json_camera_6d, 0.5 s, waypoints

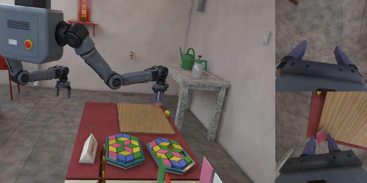R 143 61 1632, -11 95 29, -83 7 -55, 40. L -605 34 1884, -11 95 30, -95 -18 25, 94. Base. Camera 1340, 11 -95 -30
{"right": {"position": [0.143, 0.061, 1.632], "rotation": [0.540, 0.302, -0.786, -0.835, 0.073, -0.546], "gripper": 0.040}, "left": {"position": [-0.605, 0.034, 1.884], "rotation": [-0.294, 0.256, -0.921, -0.950, -0.185, 0.252], "gripper": 0.094}, "base": [0.000, 0.000, 0.000]}

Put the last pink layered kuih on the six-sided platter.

{"right": {"position": [0.142, 0.069, 1.635], "rotation": [0.539, 0.304, -0.785, -0.836, 0.082, -0.542], "gripper": 0.037}, "left": {"position": [-0.604, 0.034, 1.884], "rotation": [-0.294, 0.256, -0.921, -0.950, -0.185, 0.252], "gripper": 0.094}, "base": [0.000, 0.000, -0.001]}
